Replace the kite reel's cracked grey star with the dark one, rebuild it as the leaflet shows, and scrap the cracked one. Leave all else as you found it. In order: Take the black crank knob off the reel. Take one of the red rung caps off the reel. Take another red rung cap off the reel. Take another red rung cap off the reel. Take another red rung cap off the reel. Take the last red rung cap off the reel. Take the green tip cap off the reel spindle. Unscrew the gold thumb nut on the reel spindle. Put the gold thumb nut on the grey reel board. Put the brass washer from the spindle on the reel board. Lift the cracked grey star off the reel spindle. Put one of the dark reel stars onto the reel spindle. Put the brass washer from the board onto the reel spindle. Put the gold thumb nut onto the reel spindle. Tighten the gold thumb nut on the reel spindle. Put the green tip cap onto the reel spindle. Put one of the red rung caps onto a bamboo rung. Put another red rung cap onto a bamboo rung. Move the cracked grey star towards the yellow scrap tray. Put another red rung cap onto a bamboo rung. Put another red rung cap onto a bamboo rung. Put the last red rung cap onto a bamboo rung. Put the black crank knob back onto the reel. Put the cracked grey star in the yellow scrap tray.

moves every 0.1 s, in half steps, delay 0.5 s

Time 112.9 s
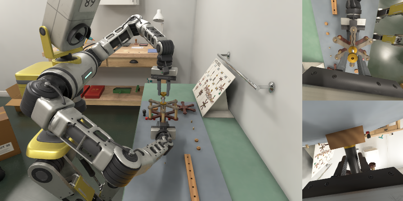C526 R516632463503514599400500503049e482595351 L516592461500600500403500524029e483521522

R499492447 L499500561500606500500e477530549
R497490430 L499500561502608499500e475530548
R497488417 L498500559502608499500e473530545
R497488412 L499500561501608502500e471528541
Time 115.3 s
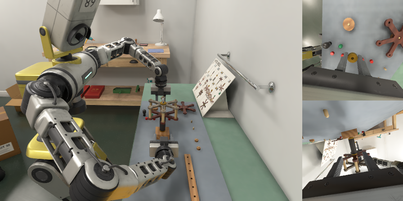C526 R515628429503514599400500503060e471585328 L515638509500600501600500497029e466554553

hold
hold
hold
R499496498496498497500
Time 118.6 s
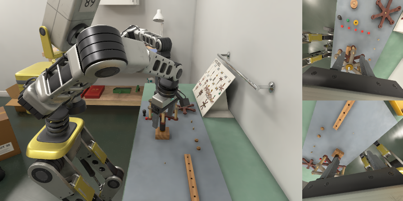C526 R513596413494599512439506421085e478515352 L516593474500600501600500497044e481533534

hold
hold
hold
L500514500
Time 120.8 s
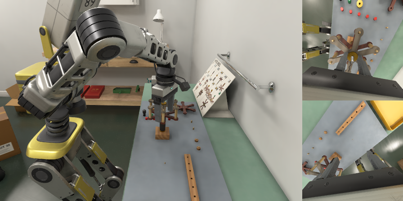C526 R515592412500600500446500416085e477511357 L516603460500600501600500497031e489536525

L508474530
L515488557
L521496579
L524500595
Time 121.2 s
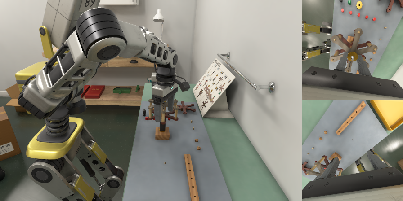C526 R515592412500600500446500416085e477511357 L516598460500600500600500497031e488534525

L528502602e458518556
L530506606e459516549
L529512604e463520543
L524532593e468524536
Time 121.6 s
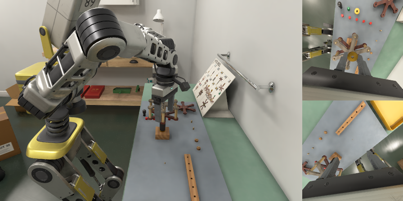C526 R515592412500600500446500416085e477511357 L519591469500600500600500497031e482533533

R499502503 L521552579
R501502515 L518576558
R501500533 L510594539
R502502559 L506604522
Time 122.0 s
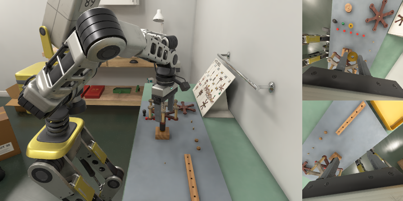C526 R515592412500600500446500416085e477511357 L525592491500600500600500497031e474538544

R503502579e520502568 L502606508
R504502589e519504580 L500610500
R505502596e518512582 L500608500
R504504598e516518583 L500600500e519532488
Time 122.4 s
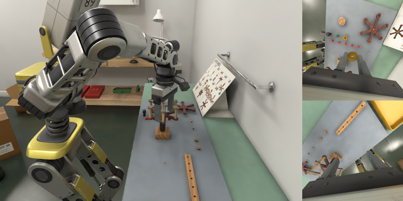C526 R515592415500600500446500416085e478511359 L529605506500600500600500497031e471545548

R504504598e512522583 L500588500e518528487
R503502592e508524579 L500566500e514524488
R503502583e504524572 L500544500e508518494
R501502562 L500528500e505514496
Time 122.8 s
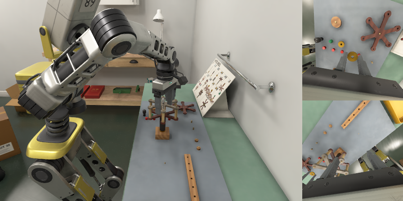C526 R515592432500600499446499416085e482513376 L529629508500600501600500497031e474553547

R502502539 L500520500e506506495
R501500520 L499512498e505504496
hold
hold
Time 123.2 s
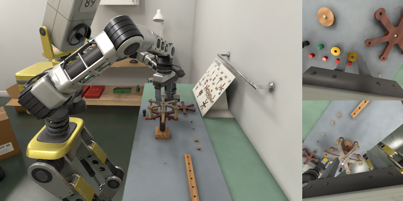C526 R516593452500600499446499416085e484518393 L529646508500600501600500497031e477559545

L500500500
R502504499 L500500500500500500514
R502516499
R502530499
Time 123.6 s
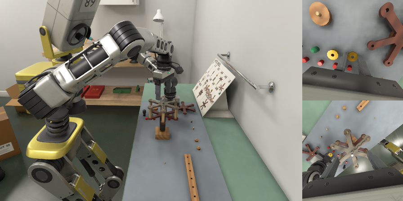C526 R516593460500600500446500416085e484520398 L529650508500600501600500497031e477560544

R500542500e513524498
R500546500e518532496 L500498500
R500538500e513526496 L500486500
R502524499 L503470501
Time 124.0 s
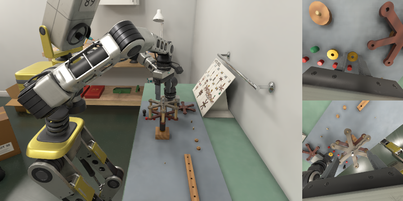C526 R516594460500600500446500416085e485520398 L529650508500600501600500497045e477560544

L509458509
R500502500500498500473 L517456516
L532466529
R500500500500500500500 L545480538
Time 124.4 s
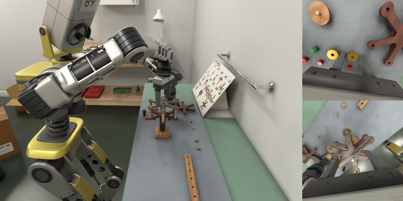C526 R516603460500600500446500416085e488526398 L529649508500600501600500497045e477559544

L558492550
L565498555500500500540e527506473
R500492500 L565500555e533506468
R500482500500500500505 L560500549
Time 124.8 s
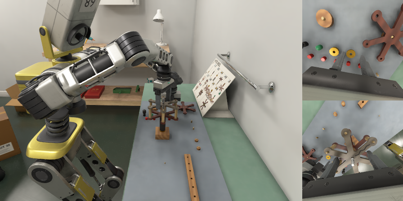C526 R516605460500600500447500415066e488527398 L532641511500600500600500497045e476557545

R500474500 L544500539
R500472500 L528500526
R500466500 L515500513
R500460500
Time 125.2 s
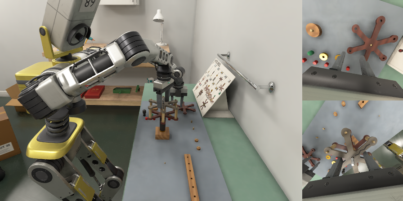C526 R516605460500600500446500416063e488526398 L545639522500600500600500497071e481558540

R500464500
R500472500
R500484500
hold
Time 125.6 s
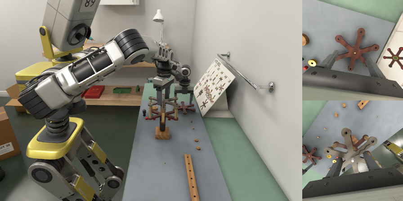C526 R516599460500600500446500416063e487524397 L553639529500600500600500497085e485561536

hold
hold
R497502481 L502518499
R495500458 L505532497500502500500
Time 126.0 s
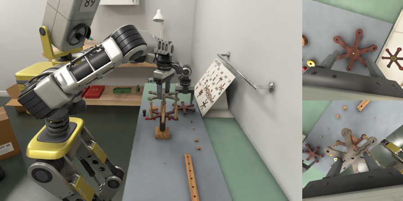C526 R516592460500600500446500416063e486522396 L553639529500600500600500497085e485561536

R495500431 L505534496
R492500411e492470419 L501526497
R487498397e486470409 L500514500
R487498393e483476406 L500504500500500500460
R489500392e478484406 L500500500500500500460
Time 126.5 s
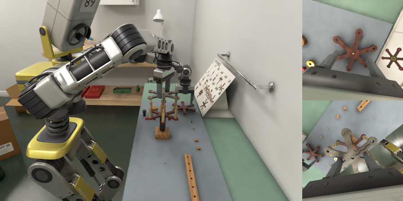C526 R516592457500600500446500416063e486520392 L554642529500600500600500497085e486563534

R489500392e474490406 L500500500500500500460
R487498393e470494408 L500500500500500500460
R487500393e465498410 L500500500500500500460
R489504392e459504413 L500500500500500500460
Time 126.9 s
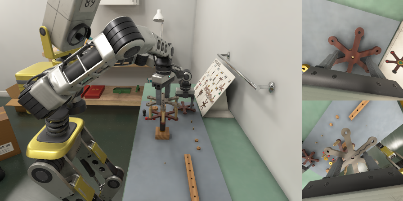C526 R514592440500600500446500416063e484515378 L554646528500600500600500496085e487565533

R488508394e461524408 L500498500
R490522402e470544408 L500482500
R492544411e479562417 L500460500
R492568430e490570434 L500430500
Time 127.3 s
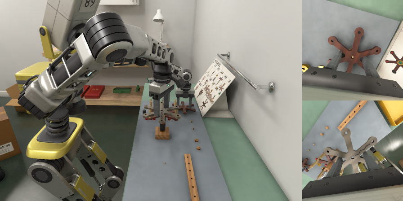C526 R512592414500600500446500416063e477513352 L554646528500600500600500496062e487565533

R494586452e499568453 L498410501
R497596472e514568475 L501396502
R501602488e523568489 L500394500
R501602497 L498392496
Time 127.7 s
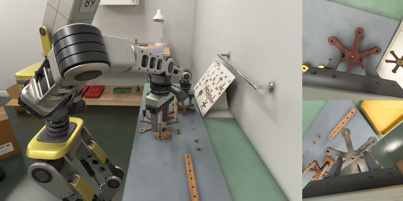C526 R509596392500600500446500416063e470521333 L554643528500600501600500496062e486563534

R500596500e523562502 L496394493
R498572501e516554501 L488400479
R500548500e511532504 L479410461
R500522500 L467430443
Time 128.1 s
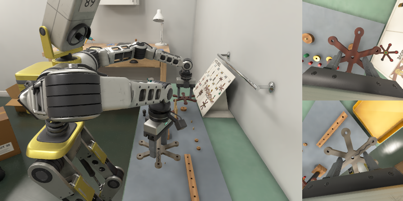C526 R508615383499600500446499416063e472537326 L554623529500600501600500496062e484552538

L459450426
R500500500 L453472414e488476504
L450488407e493480499
L449498405e498488496
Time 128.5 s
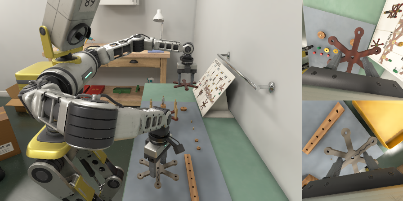C526 R508633382500600500446500416063e476547327 L552601525500600501600500496062e481543539

L449500405e505490491
L448502403e508486485
L446502404e514484478
L446500404e517482471
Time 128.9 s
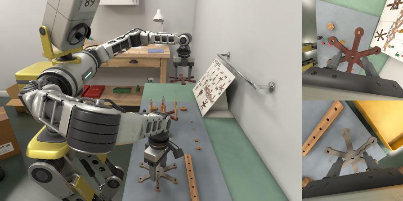C526 R508635382500600500446500416063e476547327 L543592509500600501600500496062e478538540

L449500405
L451500408
L454500416
L465500437
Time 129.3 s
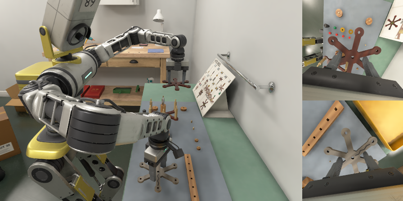C526 R508635382500600500446500416063e476547327 L532592488500600501600500496062e480535536

L477500458e509488478
L488500479
hold
L500500500
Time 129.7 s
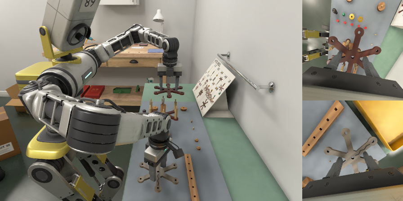C526 R508635382500600500446500416063e476547327 L521592468500600501600500496062e485532528

hold
hold
hold
hold
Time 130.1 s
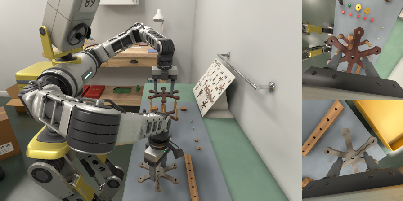C526 R508635382500600500446500416063e476547327 L516592460500600501600500496062e486530525

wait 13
L500510500500502500500
L500522500
L500526500
L500522500
L500512500
hold
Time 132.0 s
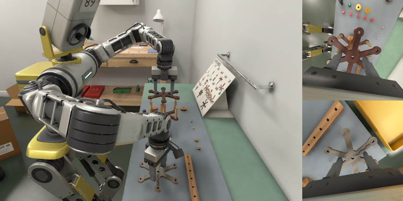C526 R508635382500600500446500416063e476547327 L516592460500600500600500496062e486531525

hold
hold
hold
hold
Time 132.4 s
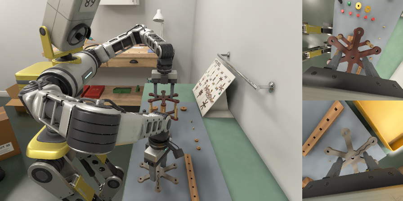C526 R508635382500600500446500416063e476547327 L516597460500600500600500495062e487533525

L500512500
L500524500
L500526500
L500524500
L498522501
L498524501
L499526503
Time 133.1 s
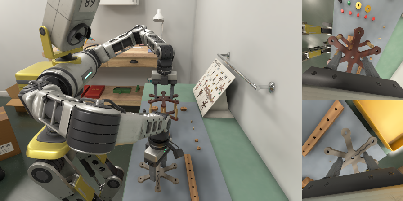C526 R508635382500600500446500416063e476547327 L516599460500600500600500495062e488534525

hold
L502504499
hold
hold
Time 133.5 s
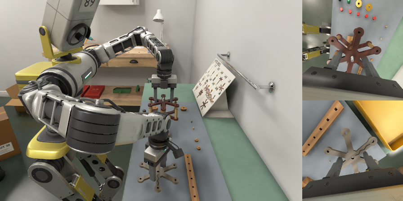C526 R508635382500600500446500416063e476547327 L516602460501600500600499495062e488535525

hold
hold
hold
hold
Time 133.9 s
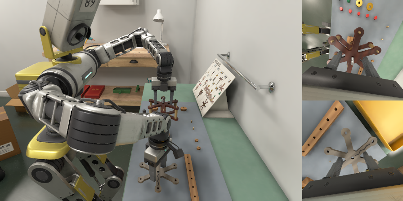C526 R508635382500600500446500416063e476547327 L516605460500600500600500495062e489537525

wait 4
L500502500500500500523
hold
hold
hold
L500490500
L500474500e494482501
L501460502e490476503
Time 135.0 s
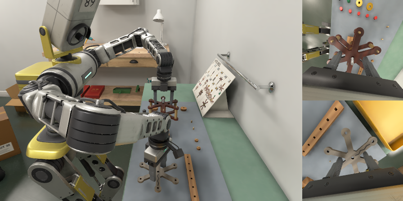C526 R508635382500600500446500416063e476547327 L516605460500600501600500495076e489537525

L501450502e490478503
L503452510e488484508
L508468525e485492519
L513486545e480502532
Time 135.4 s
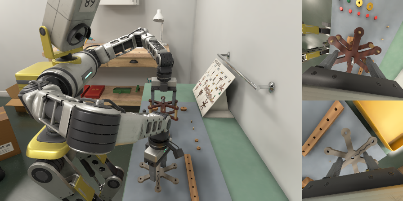C526 R508635382500600500446500416063e476547327 L516604460500600500600500495085e488535525

L518496569e473510545
L523500587500498500460e466514553
L524500595500498500460e462518554
L526502599500500500461e462520550
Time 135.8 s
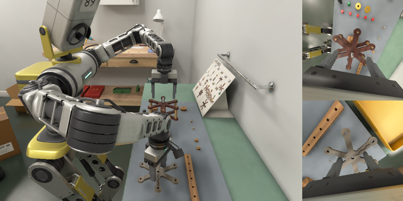C526 R508635382500600500446500416063e476547327 L517595461500600500600500495085e486532526

L526508599e462520545
L525520592502498499500
L521536583
L518556569
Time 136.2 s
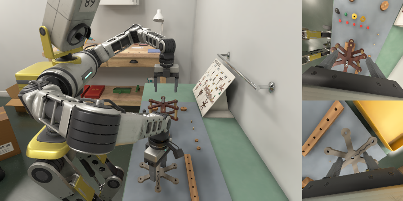C526 R508635382500600500446500416063e476547327 L521593477500600500600500496067e479535538

L514576551
L510588533500500500500e501528506
L506596517
L503600505
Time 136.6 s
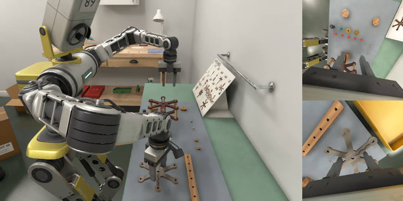C526 R508635382500600500446500416063e476547327 L526596498500600500600500496044e472540546

L500602500
L500598500
L500594500e515530490
L498580501e518526487
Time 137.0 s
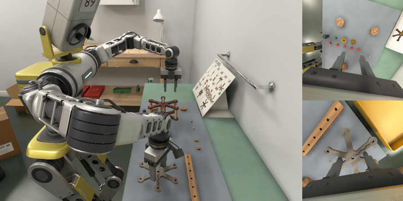C526 R508635382500600500446500416063e476547327 L529613508500600500600500497044e471547548

L500556500e514518488
L500532500
L499512498
hold
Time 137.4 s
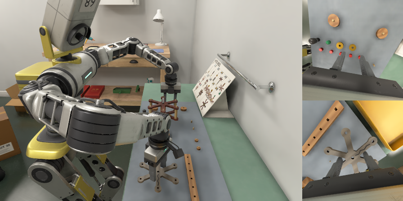C526 R508635382500600500446500416063e476547327 L529635508500600500600500496044e475554546

L500500500
hold
L500504500
L500514500
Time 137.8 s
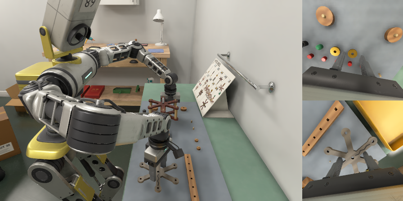C526 R508635382500600500446500416063e476547327 L529645508500600500600500496044e477557545

L500520500
L500518500
L500512500
L500506500
hold
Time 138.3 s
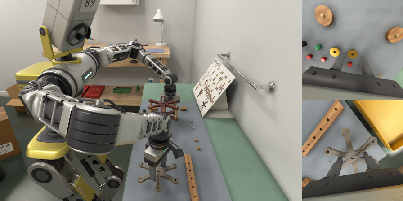C526 R508635382500600500446500416063e476547327 L529646508500600500600500496044e477558545

L500500500500500500460
L500500500500500500460
L500500500500500500464
hold
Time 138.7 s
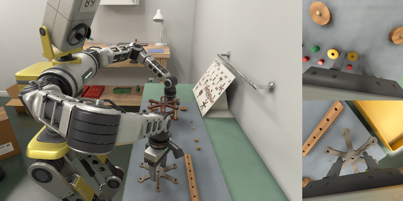C526 R508635382500600500446500416063e476547327 L529650508500600500600500497044e478559544

L500498500
L500482500
L500462500
L500436500
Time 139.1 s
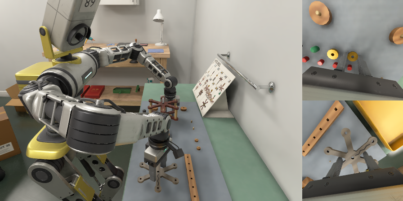C526 R508635382500600500446500416063e476547327 L529650508500600500600500497031e478559544

L500414500
L500398500e483456511
L500394500
L499394498
L499394498
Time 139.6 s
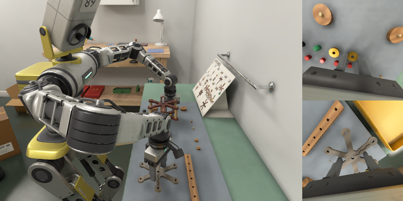C526 R508635382500600500446500416063e476547327 L529644508500600500600500497031e476556546

L498396487
L494402474e500462491
L488416453e507458483
L483434433
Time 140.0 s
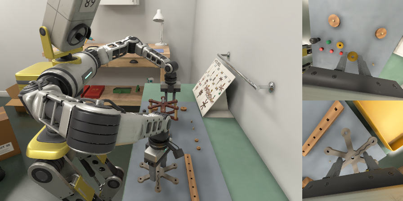C526 R508635382500600500446500416063e476547327 L529625508501600500600500496031e472549548

L478458415
L476476405
L472490398
L471498396e538478450
